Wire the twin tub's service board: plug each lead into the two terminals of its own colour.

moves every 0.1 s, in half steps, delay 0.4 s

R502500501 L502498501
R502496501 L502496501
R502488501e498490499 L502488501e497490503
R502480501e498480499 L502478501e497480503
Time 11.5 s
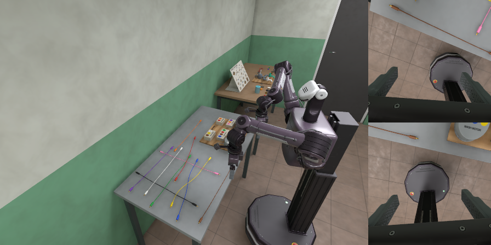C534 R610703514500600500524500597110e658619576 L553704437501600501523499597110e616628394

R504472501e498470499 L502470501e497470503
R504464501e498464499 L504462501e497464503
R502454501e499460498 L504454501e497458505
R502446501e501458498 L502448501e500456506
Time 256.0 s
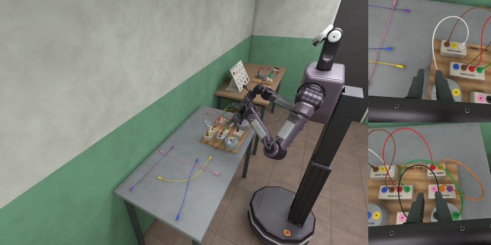C534 R596712616444579526543501590019e696697553 L561712546444578526543501590019e604685442

B524564530
B524563529
B523562528
B522559527
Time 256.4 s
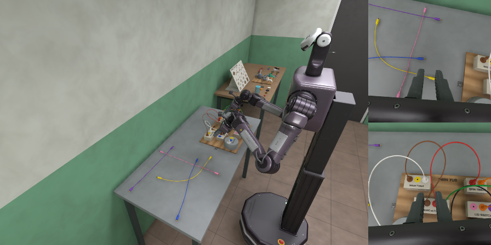C534 R563712590442579521535501594019e669697536 L535712517442579521535501594019e587685416

B521556525
B520551523
B518546521
B516541519
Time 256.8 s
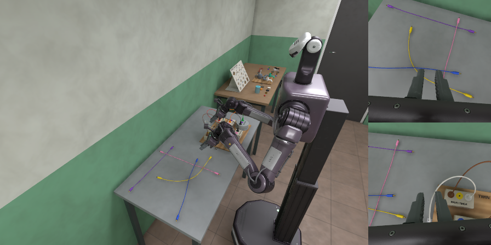C534 R536712564441579517528500596019e649697521 L513712489440579517528500596019e576685396

B513535516
B511529513
B508521510
B506514507
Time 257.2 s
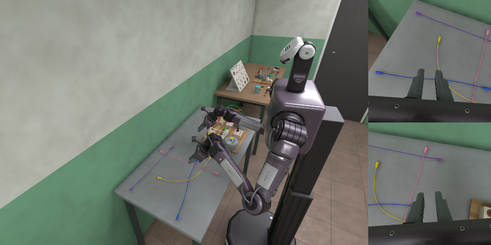C534 R510712534440579512520500598019e624697499 L494712458439579512520500598019e562685369

B503507504
hold
hold
hold
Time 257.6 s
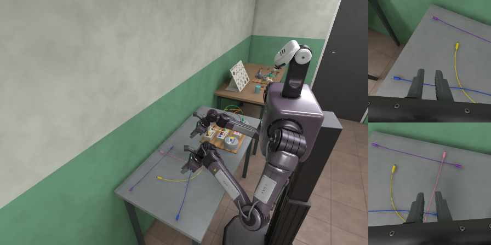C534 R500712521439579510517500599019e617697492 L486712444439579510517500599019e558685360

hold
hold
R502504499501498497517 L501504496497502499517
R504510501505494494500 L500508494495506497500
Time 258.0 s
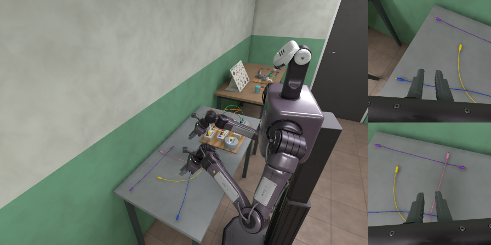C534 R499712520439579509516501599019e615697490 L485712443439578510516501599019e558685358

R509518503510490491500 L501516489488512495500
R512528505512486486500 L501526485481516493500
R514542506516480478500 L500536479476522491500
R516550503521474472500 L495544472470528486500
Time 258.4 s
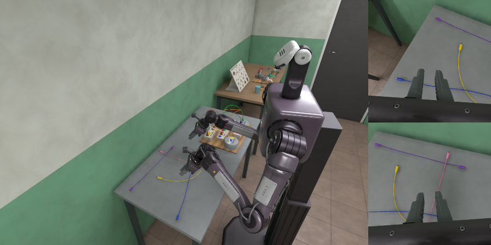C534 R499713519440579509515500599019e615697491 L485713442439579509517502598019e559686359

R516558503525468467500 L494552466464532484500
R516562505530464463500 L493560464457538482500
R517564507532462461500 L492560463452542482500
R519564509534462460500 L493560464452542480500
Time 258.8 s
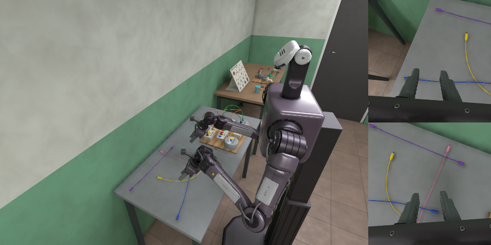C534 R501720520450586511501487599036e614697500 L485719438446584505532515594036e562689363

R519564507534462460500 L493560464452542480500
R518564505533462458500 L495558464452544480500
R516562505531462459500 L492558463452544480500
R516560505531460459500 L492560463452544480500
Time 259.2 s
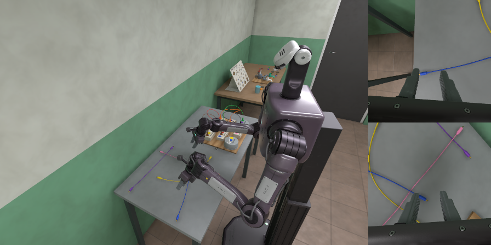C534 R504734521472593521468470590036e609694515 L482733430457590491561537571036e559689368

R514560504531460459500 L492558467452544480500
R512556505534462460500 L492556469452544480500
R509548503532462461500 L494550475454542479500
R507536502530462461500 L496544480454542479500
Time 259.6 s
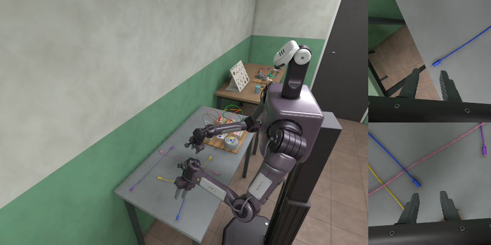C534 R507747523490592538438465570036e601690522 L481745423464589473582544535036e552687371

R506526498528466464500 L498534486454542481500
R504516499526470469500 L497522490459538484500
R502506499520476477500 L499512496466532486500
R502500499515482481500 L502506499470528486500
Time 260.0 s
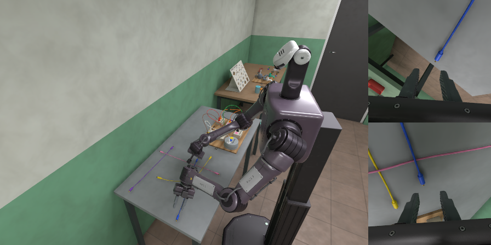C534 R510761524504579561409478535036e584684522 L478759416464579451593532485036e538679379

R502498499510488486500 L503502501476522489500
R499496498506492492500 L501498502481516493500
R502498499503496495500 L503496501489510497500
L504498501495506497500
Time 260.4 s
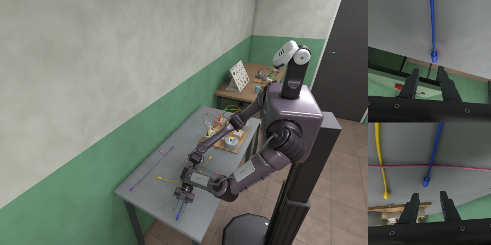C534 R510764524506565576401494512036e575681516 L477764414458567439587511452036e534677389

hold
hold
hold
R502498499
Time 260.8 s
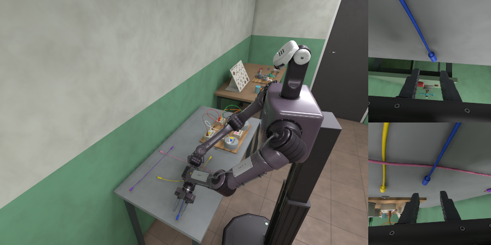C534 R509764524506562579400500507036e574681514 L477764415454562436582501443036e534676393

hold
L503496501
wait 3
R505500503501498502500 L503500497
R506506505501496502500 L503504495
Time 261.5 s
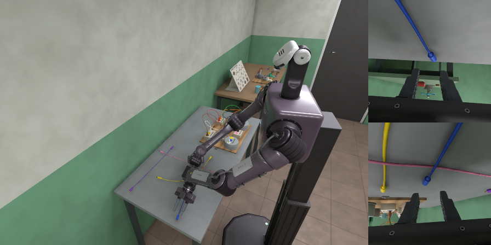C534 R509764524506562578400500507036e574681514 L477764415454562436581500442036e534676393

R505514509500496500500 L502514493
R505520509500496500500 L500520494
R504524507 L501524496
R503524503500498500500 L501524497
